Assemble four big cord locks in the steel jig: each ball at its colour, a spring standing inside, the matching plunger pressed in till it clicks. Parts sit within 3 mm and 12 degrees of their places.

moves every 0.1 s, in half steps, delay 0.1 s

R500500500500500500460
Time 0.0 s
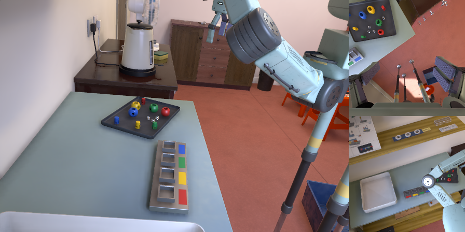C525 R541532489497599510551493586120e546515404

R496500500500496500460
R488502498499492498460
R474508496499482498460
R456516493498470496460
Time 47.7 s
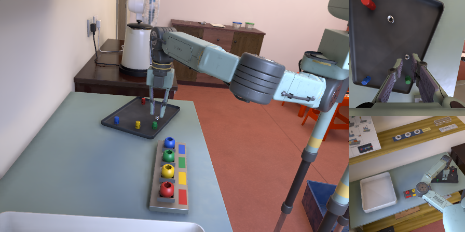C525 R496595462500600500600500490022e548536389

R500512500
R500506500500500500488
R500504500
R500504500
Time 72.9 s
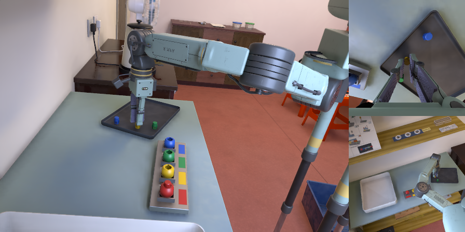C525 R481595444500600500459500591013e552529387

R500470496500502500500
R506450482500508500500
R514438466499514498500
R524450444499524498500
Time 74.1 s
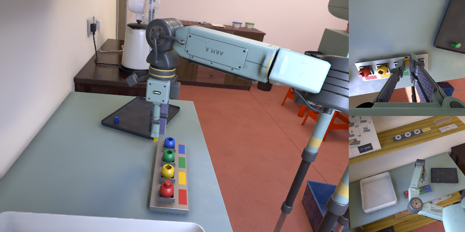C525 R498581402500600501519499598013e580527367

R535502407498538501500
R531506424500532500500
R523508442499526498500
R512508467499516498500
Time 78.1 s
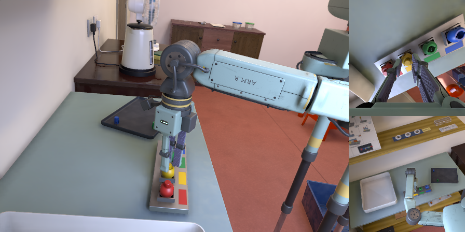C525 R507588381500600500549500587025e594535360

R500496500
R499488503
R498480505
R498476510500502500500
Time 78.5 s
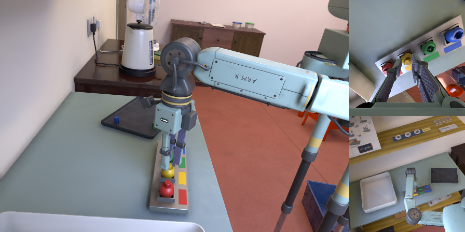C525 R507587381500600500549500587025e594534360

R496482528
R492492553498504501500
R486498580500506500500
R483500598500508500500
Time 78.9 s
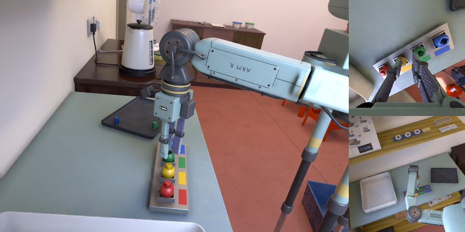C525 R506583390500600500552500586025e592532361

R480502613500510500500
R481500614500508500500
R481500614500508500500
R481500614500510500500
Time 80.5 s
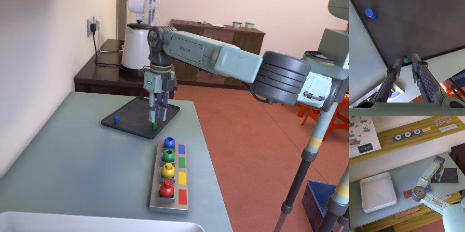C525 R495591446500600500564500577025e558531381

R498512496
R499512498
R500510500
R500508500500500500475
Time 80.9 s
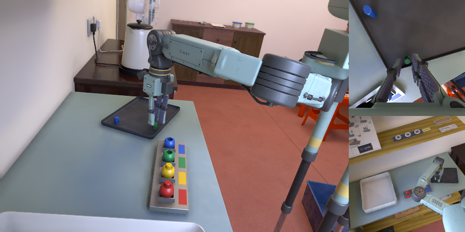C525 R495594445500600500564500577025e558532380

R500506500
R500504500
hold
hold
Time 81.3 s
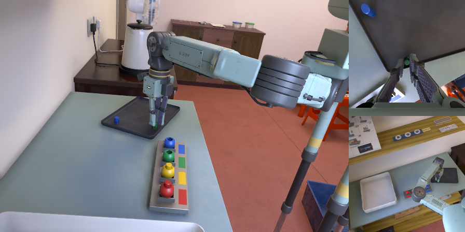C525 R495595445500600500564500577013e558533380

R500488500
R499470498
R502450490500492500500
R506440478500480500500
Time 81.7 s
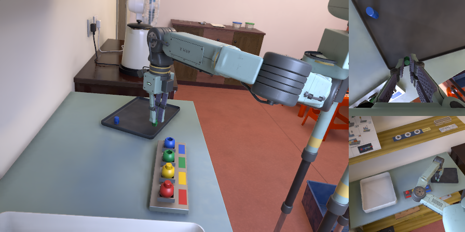C525 R495590445500600500563500577013e558531380

R508450462500466500500
R511470450500454500500
R515488442502444499500
R516496435500440500500
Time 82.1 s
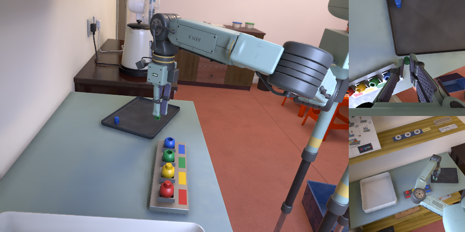C525 R497581436500600500539500592013e564525377

R515500433499440498500
R516502435499440498500e543498473
R515502433500438500500e541522468
R516500435500440500500e540522470
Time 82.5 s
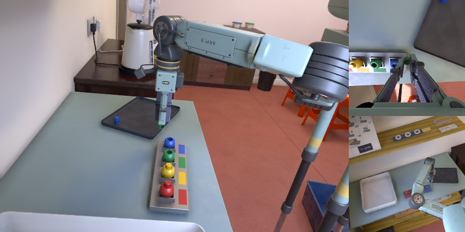C525 R501581422500600500494500600013e574523372

R515500433499438498500
R516498435497440499500
R516500435498442501500
R516502439500444500500
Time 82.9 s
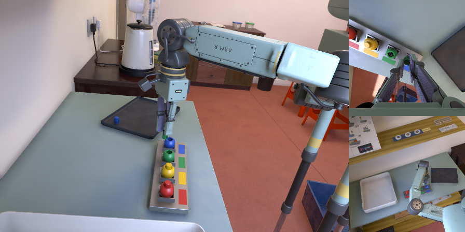C525 R504581408500600500451500587013e583525367

R512504451500454500500
R509508464500466500500
R504508479500482500500
R501508491500492500500
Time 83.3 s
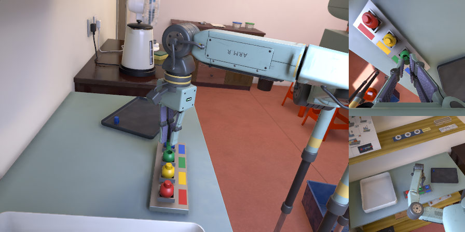C525 R507582398500600500426500568013e591523365

hold
R500502500
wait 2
R501502502
R503504503500502500500
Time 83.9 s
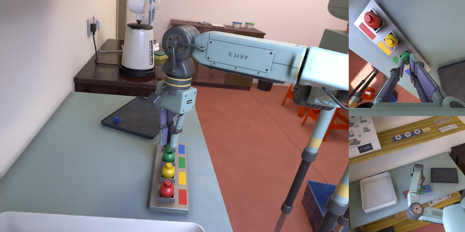C525 R507583397500600500425500566013e591523364

R504506505500504500500
R503508503
R500510500
R499512498
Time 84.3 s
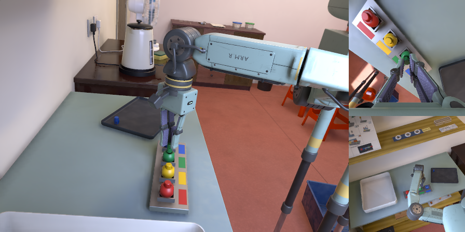C525 R508584398500600500426500568013e591524364

R500512500
R500512500
R500512500
R500512500
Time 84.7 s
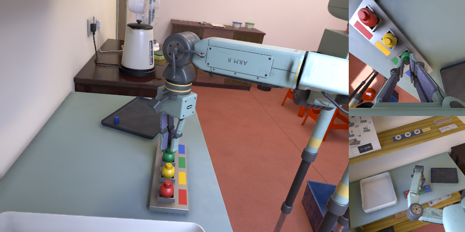C525 R508587398500600500426500568013e591525363

R500512500
R500514500
R500518500
R500522500
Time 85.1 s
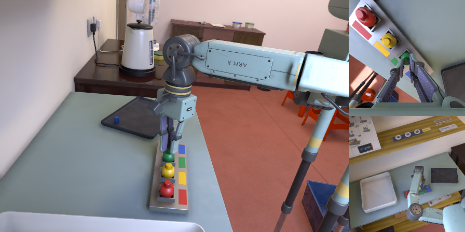C525 R508588398499600500426500568013e591526363

R500528500
R500532500
R500500500
hold
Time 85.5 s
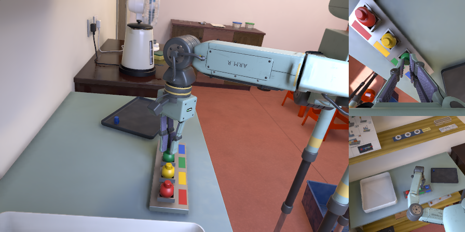C525 R508588398499600500426500568013e591526363

hold
R500502500
hold
hold
R500500500
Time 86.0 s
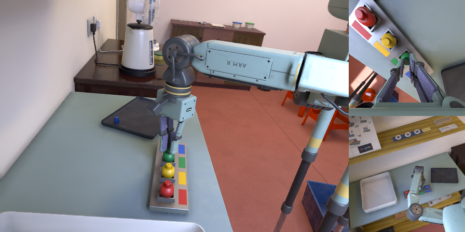C525 R508588398500600500426500568013e591525363

hold
hold
hold
R500500500500500500512
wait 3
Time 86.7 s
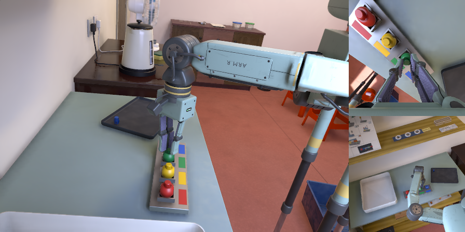C525 R508588398500600500426500568021e591525363

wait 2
R500498500
R500490500
R499480503
R493478509
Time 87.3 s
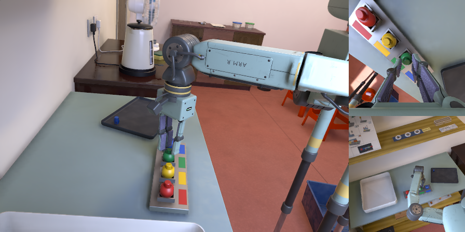C525 R508587398500600500426500568025e591525364

R481480521
R463488542500502500500
R446496562500504500500
R434502575500504500500
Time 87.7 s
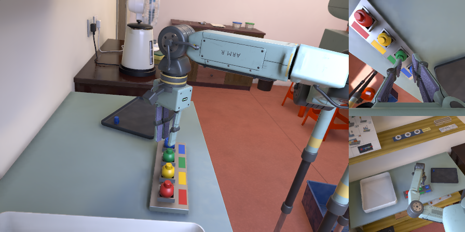C525 R503583403500600500427500568025e586523366

R427502585500504500500
R426500587
R427500585499504503500
R426500587501506502500
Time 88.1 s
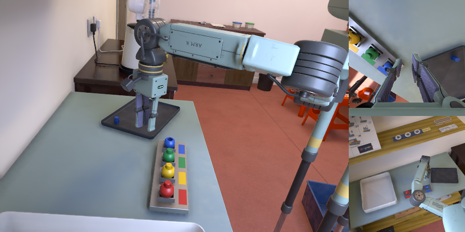C525 R486583422501600500429500570025e562524380

R426502587
R427506585501504502500
R436514575499504503500
R448526561
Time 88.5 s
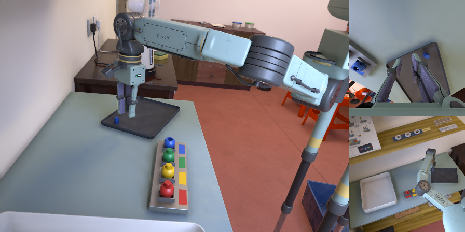C525 R472584438501600500431500572025e549526392

R461534542499502503500
R477530523501502502500
R492520508
R500508500
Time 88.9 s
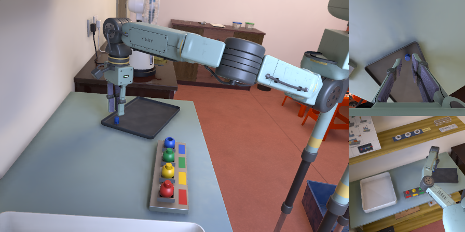C525 R463590448500600500432500574025e541530402

hold
hold
R497510499
R497518497
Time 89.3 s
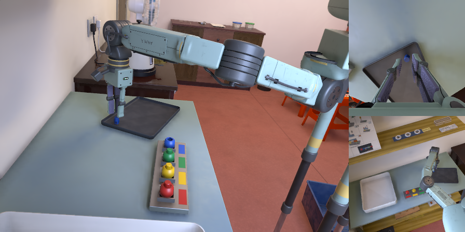C525 R463591448500600500432500574025e541531402

R497520499
R500514500500500500475
R500508500
R500504500
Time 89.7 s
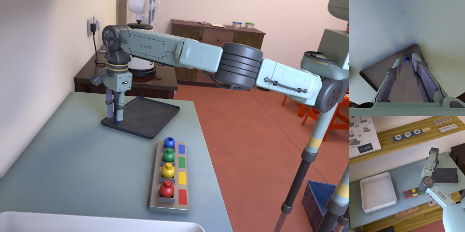C525 R463594448500600500432500574024e541532402

hold
hold
R500486500
R502470499500502500500
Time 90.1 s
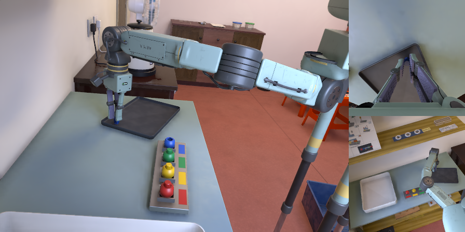C525 R463595448500600500432500574013e541533402

R511450491500510500500
R525440481500520500500
R541448468500534500500
R553470456499546498500
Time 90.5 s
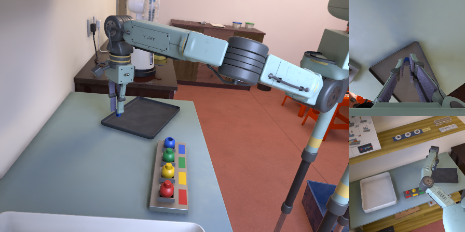C525 R465585446499600500438500578013e543528400

R563488448499556498500
R568498445501560497500
R574500443501562497500
R574500443499562498500
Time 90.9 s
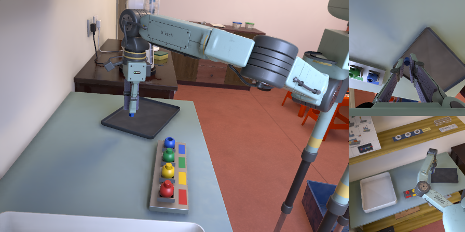C525 R480581434499600500478500598013e558526383

R572502444499562498500e565516438
R571502442501560497500
R568502445501558497500
R565502449499556498500
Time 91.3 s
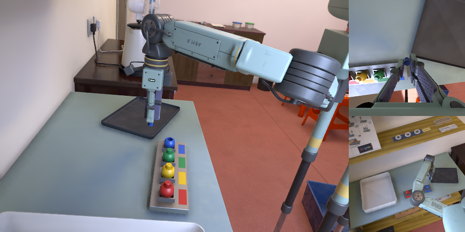C525 R494581424499600500518500598013e569528373

R554504458499548498500
R541508468499536498500
R523510482499520498500
R510510492
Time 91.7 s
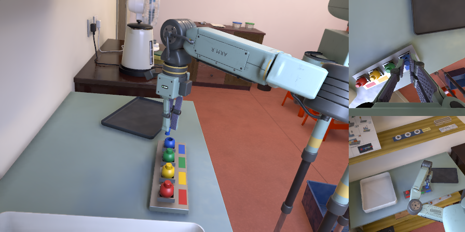C525 R507582414500600500552500585013e582532365

hold
R499502498500500500500
hold
R500500500
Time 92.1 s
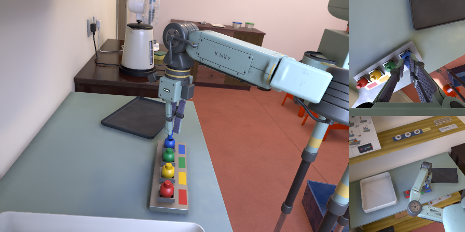C525 R507583414500600500554500584013e582532365

hold
R501502502500498500500
R501504502500496500500
R501508502
R500512500
